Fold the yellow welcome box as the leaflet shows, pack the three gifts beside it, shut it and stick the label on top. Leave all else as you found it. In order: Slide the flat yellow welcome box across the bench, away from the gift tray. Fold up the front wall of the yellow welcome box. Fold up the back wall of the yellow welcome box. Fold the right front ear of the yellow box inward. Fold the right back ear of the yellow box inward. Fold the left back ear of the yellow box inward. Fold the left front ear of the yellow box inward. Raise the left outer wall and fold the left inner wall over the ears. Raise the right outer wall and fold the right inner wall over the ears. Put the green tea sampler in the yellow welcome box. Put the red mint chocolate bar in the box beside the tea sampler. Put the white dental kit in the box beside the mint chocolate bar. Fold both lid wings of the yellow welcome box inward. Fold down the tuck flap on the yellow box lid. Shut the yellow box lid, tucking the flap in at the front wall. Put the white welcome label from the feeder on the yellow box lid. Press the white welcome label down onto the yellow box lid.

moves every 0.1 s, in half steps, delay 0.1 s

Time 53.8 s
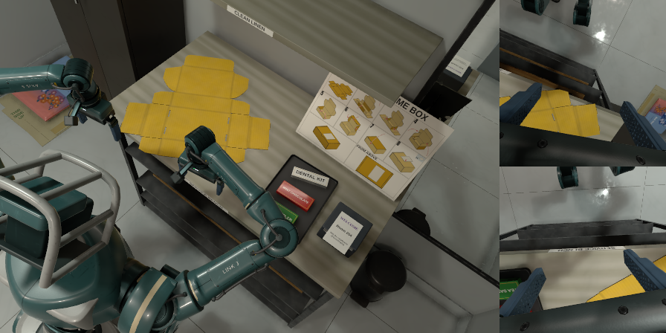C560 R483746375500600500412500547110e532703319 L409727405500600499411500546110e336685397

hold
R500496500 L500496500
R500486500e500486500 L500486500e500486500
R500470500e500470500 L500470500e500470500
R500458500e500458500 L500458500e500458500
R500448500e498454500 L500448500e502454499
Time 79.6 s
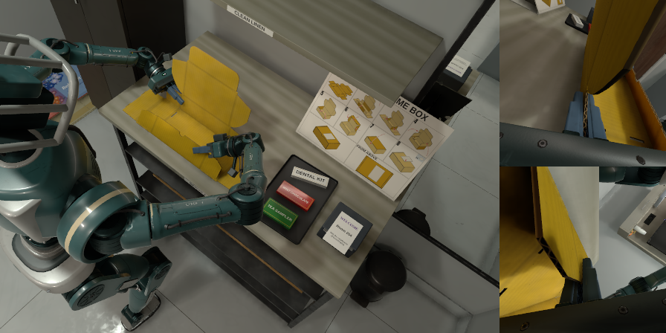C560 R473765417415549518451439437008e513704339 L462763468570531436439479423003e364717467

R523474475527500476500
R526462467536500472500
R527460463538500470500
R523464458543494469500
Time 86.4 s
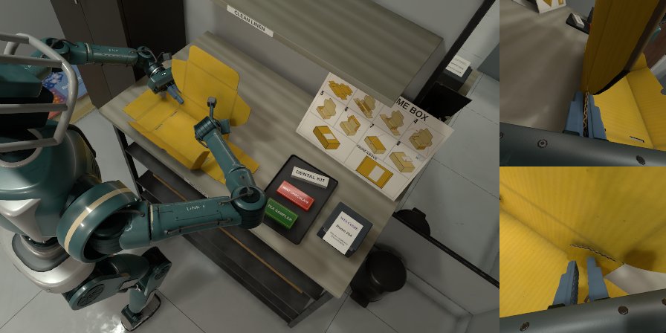C560 R491763439511579561597477513014e513702338 L461763468571531436440479423003e364717467

R501500496500498500540
R501490478504484499540
R499474461505470495540
R496458458496456481534
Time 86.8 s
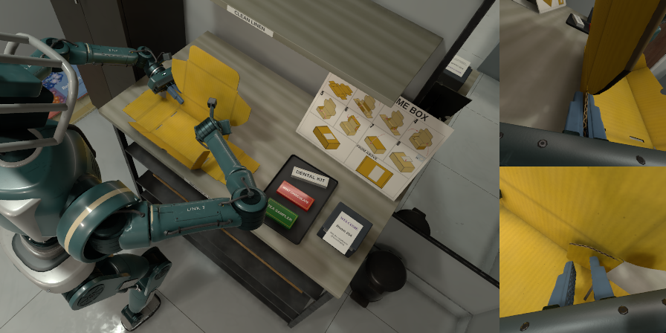C560 R492761436507578563595476519031e515701331 L461763468571531436440479423003e364717467

R494448468487446462500
R494448474481442450500
R496456474478440445500e496438509
R496476474479440443500
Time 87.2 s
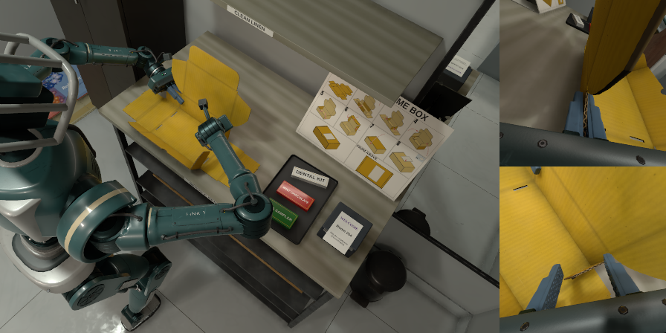C560 R491751429506582557571456555060e515689329 L461763468570531436440479423003e364717467

R496494474479440443500
R496504474479440443500
R499504477479442443500 L499506498502500500500
R499506477478440445500e492470517 L499506498505500497500
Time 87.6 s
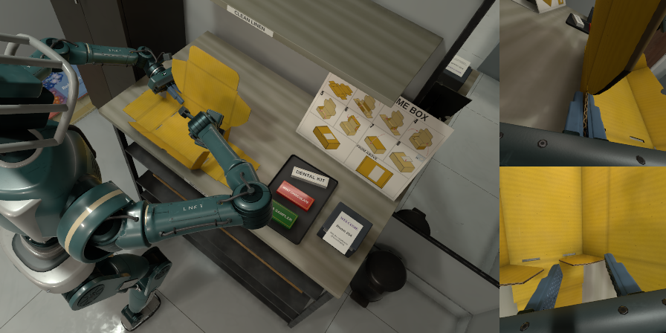C560 R490749424518585550519447583060e514683332 L461763468570531436440479423003e364717467

R497506479478440445500e492468517 L497506497507502496500
R497504479480442446500e493472513 L497506497509502496500
R497504479481442444500e490472516 L497506497510500494500
R497502479481442444500 L497506497510500494500
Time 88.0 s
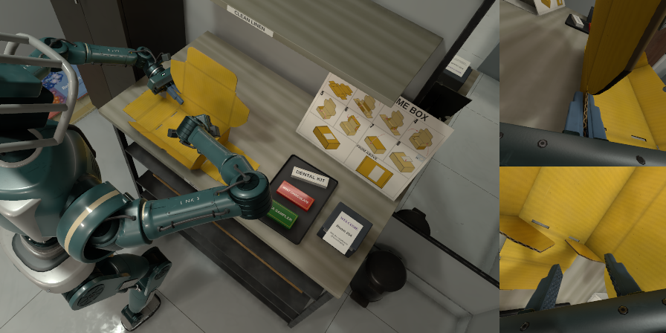C560 R490750419531582548463464585060e512677335 L461763468571532437439484422003e362716467

R497504479480442446500 L497506495510500494500
R496516481482452455500 L497506495510500494500
R494532482486464466500e501516515 L497506497510500492500
R490554483492480482500e510550511 L497506497510502492500
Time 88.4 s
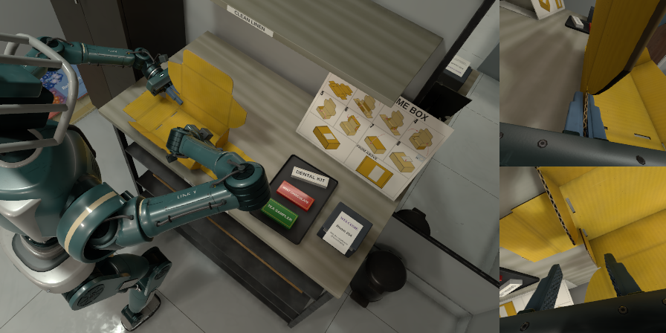C560 R489752414540575552425494566060e511675338 L461763467573532440439492421003e359717468

R489570485 L497506497510502494500
R495564495500500500500 L499506498507500498500
R503552505
R511534515
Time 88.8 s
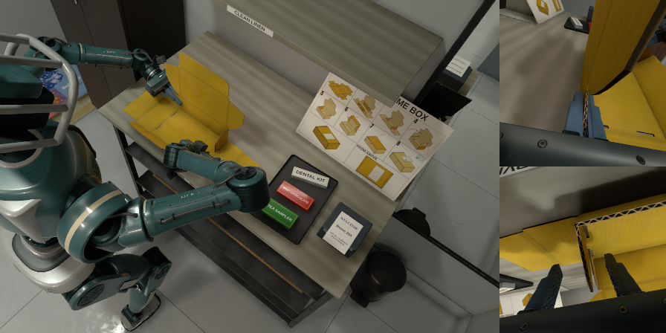C560 R487764412541574553421500562060e512684340 L460763467574532441438498421003e358717468

R514522520
R517510525
R520506528
R525510533
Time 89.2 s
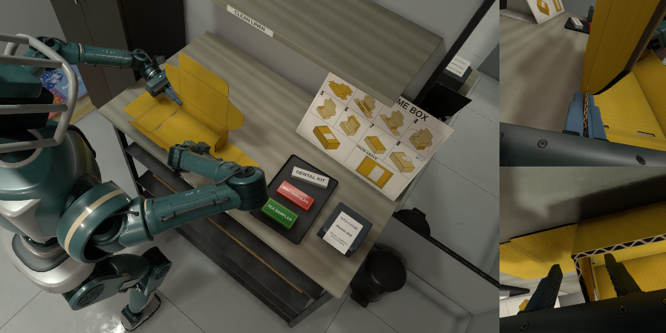C560 R490768417541574553421500562060e512687343 L460763467574532441438499421003e358717468

R525512533
R523514530
R520516529
R512512517
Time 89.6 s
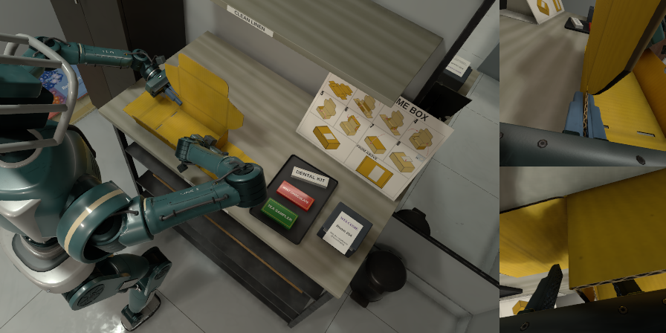C560 R495769423540575552421499562060e511687345 L460763467574532441438499421003e358717468

hold
R500506500
hold
R498506500500500498460
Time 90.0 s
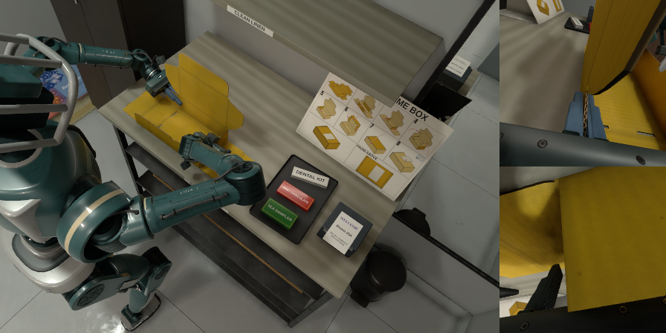C560 R496770425541575552421499562060e511687346 L460763467574532441438499421003e358717468

R498506501500500498460
R495506503500500498460
R495506503500500498460
R493506502500502498463
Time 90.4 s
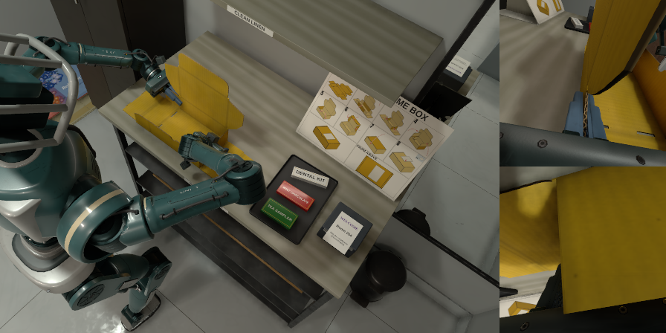C560 R495770426541575553421500561033e511687347 L460763467574532441438499421003e358717468

hold
R493506502
hold
hold
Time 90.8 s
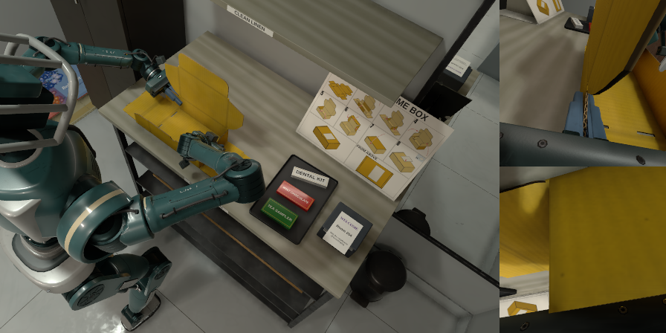C560 R494769426541575552421500562003e510687347 L460763467574532441438499421003e358717468

hold
L500500500500500500500
hold
hold
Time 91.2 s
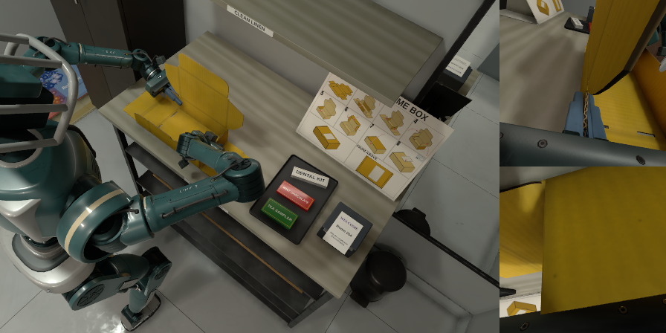C560 R494769426541575552421500562003e510687348 L460763467574532441438499421003e358717468

hold
L500500500500500500511
hold
hold
